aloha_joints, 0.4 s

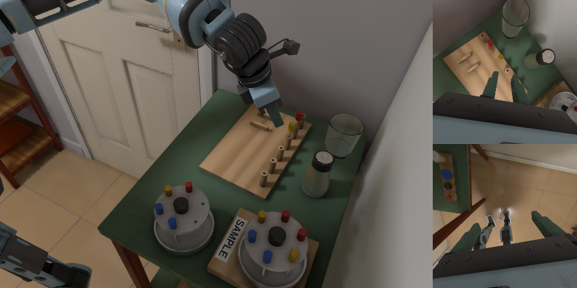R joints 20 -1 -15 114 0 -115 15, 359 -166 765, 0 0 -100, 0 -100 0, 110. L joints 123 45 -113 86 -101 63 -118, 634 325 998, 41 11 -91, 27 -96 1, 28. Torso joints 463. Base. Camera 564 -220 1474, -8 68 -73, 99 10 -1
[2.143, 0.778, -1.980, 1.503, -1.769, 1.105, -2.066, 0.26, 0.354, -0.010, -0.263, 1.990, -0.007, -2.009, 0.260, 1.00, 0.463, 0.000, 0.000, 0.000]

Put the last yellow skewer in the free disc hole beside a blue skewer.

[2.103, 0.674, -2.004, 1.245, -1.725, 1.108, -2.008, 0.26, 0.355, -0.011, -0.263, 1.993, -0.007, -2.011, 0.260, 1.00, 0.463, 0.000, 0.000, 0.000]
